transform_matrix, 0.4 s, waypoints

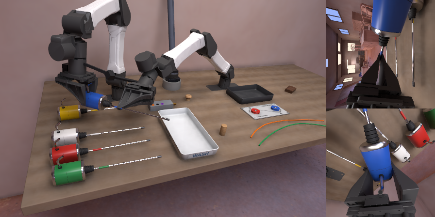R 297 -445 129, 10 -12 -99, 79 -60 15, 50. L 362 -347 129, 76 -56 -33, -27 18 -95, 5. Camera 1017 -463 520, -79 33 -51, 34 94 7
right matrix: 0.606 0.789 0.097 0.297 0.795 -0.595 -0.119 -0.445 -0.036 0.149 -0.988 0.129; gripper: 0.050
left matrix: -0.594 -0.270 0.758 0.362 -0.804 0.184 -0.565 -0.347 0.013 -0.945 -0.326 0.129; gripper: 0.005

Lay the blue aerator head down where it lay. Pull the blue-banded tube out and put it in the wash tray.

right matrix: 0.651 0.757 -0.063 0.265 0.709 -0.635 -0.308 -0.490 -0.273 0.156 -0.949 0.125; gripper: 0.045
left matrix: -0.255 -0.283 0.925 0.482 -0.961 0.184 -0.209 -0.253 -0.111 -0.941 -0.319 0.114; gripper: 0.000
